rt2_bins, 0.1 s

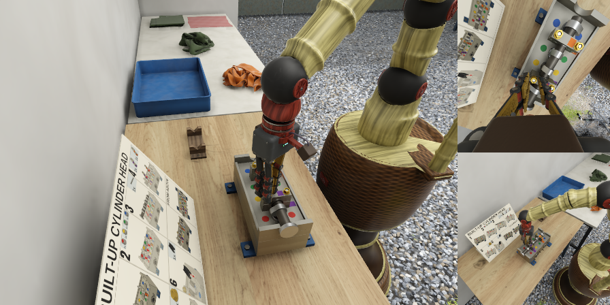R 523 251 160, 0 0 -100, -87 -49 0, 20. Base. Camera 713 703 659, -16 -76 -63, -98 19 1

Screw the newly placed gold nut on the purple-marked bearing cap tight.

0 128 127 128 128 128 166 216 128 128 128
